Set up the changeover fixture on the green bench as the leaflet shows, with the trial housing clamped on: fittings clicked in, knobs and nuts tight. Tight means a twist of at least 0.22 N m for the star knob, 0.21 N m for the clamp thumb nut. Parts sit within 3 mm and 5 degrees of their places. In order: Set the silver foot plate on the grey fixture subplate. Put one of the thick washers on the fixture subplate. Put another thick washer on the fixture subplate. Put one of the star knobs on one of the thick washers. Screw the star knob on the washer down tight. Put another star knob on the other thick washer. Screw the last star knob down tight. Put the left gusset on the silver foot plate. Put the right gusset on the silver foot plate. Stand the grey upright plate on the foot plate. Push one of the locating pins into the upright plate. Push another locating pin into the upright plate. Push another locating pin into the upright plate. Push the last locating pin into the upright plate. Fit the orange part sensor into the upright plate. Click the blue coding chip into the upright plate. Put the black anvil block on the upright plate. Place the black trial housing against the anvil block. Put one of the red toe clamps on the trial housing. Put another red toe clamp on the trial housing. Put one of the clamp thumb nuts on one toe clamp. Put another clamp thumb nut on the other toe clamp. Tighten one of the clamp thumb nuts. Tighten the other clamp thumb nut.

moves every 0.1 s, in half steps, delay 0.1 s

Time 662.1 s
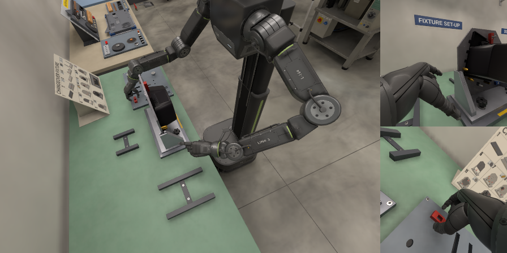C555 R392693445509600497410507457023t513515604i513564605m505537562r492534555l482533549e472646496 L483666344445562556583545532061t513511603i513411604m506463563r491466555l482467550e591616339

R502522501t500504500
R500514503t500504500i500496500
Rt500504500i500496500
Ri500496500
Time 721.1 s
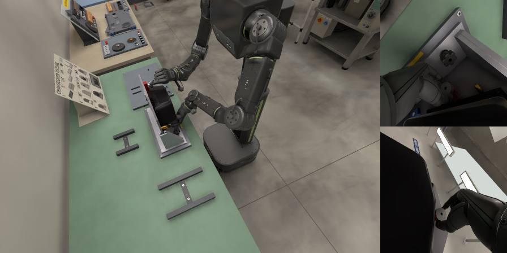C555 R444630402407500462526428436014t510521604i513558605m506538552r492535547l482534543e500660505 L451684385408493462504400509014t513479604i513442605m506463553r492465547l482465543e535639353

hold
Rt505512497i502489497l500501500 Lt501483496i503518495
Lt501482495i503518494
Rt503506499i501494499 Lt500491498i501509498
R506500499t499500500i499500500l500499500 L504498501t499500500i499500500
R504500501514500505500t500499500i500501500 L506500502513502506500t499501500i499499500
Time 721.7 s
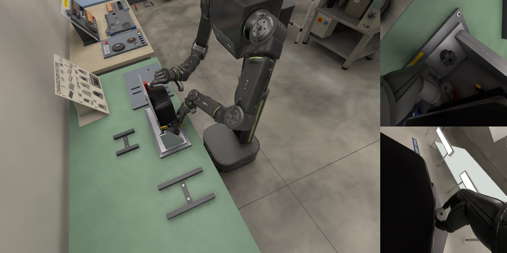C555 R444630402407500462526428436014t511521604i513558605m506538552r492536547l481535543e500660505 L451684385408493462504401509014t513479604i513442605m506463553r492464547l482465542e535639353

R504500501537500514500t500498500i500501500e496500509 L504500501537502517500t500502500i500499500
R504496501557500523500t501498500i500501500 L503500502559504524500t500502500i500498500
R504492501574500533500t500497500i500502500 L502498501577506533500t500502500i500497500
R504494501594498540500t500497500 L502498501594508540500t500502500
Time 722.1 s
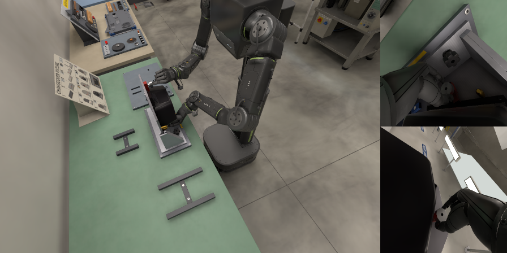C555 R444630402407500463530440425018t510519604i512560605m506538552r492536547l481534543e498660506 L451684385408493462511401493018t513482605i513440606m506463553r492464547l482465542e538639351

R500504503609500543500 L502498501606510544500m500500502r500500501l500500501
R499510504616500543500 L502496501611512547500m500500505r500501504l500501503e594522503
R501508506607500539500t501500500m500499502r500500501l501500501 L504498501600512542500r500501503l500502505
R501504506575500526500t502500500m500499505r500497503l501499503 L508504499566510525500m500500505r500502505l500501503
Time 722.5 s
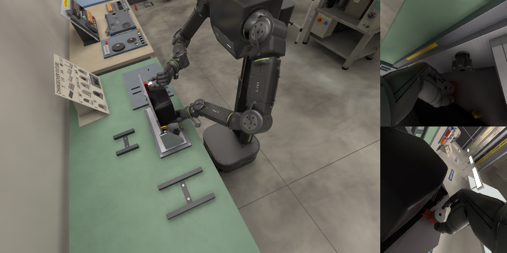C555 R444629402407499463537496407022t510516605i512562605m506538552r492536547l481534543e469642512 L450683386408491461532426441021t513483605i513438606m506463555r492464548l482465543e551640348

R500500503r500498505l501498504 L507506500m499500504r500500503
Rm500500505r500499503l500499505 Lm499501504r500500503l500500501
Rm499500505r500500502 L499500502503502502500r500500502
Rr500500502 Lr500501502l500500501
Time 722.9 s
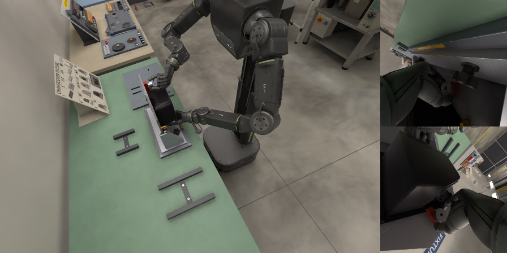C555 R444630402407500463535530411021t512516605i512562605m506537558r492534551l482533547e459632509 L451684385408493462536449422021t513484605i513437606m505463561r492465553l481466547e559644351

Rt501504500i501495500m500500503r500500504l501500502 Lt500495500i500505500r500501502l501501503
Rt501505500i501494500 Lt500495499i500505499
Rt500505500i500495500m500500501 Lt500499500i500502500
Rt500504499i500496499 Lt500497499i500503499
